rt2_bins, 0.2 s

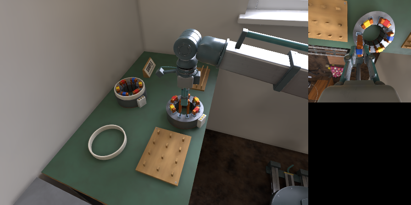R 769 -28 160, 0 0 -100, 17 -98 0, 19. Base. Camera 664 434 620, 33 -63 -70, -92 -38 -9

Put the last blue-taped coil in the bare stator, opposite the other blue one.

0 128 128 128 128 128 128 220 128 128 128
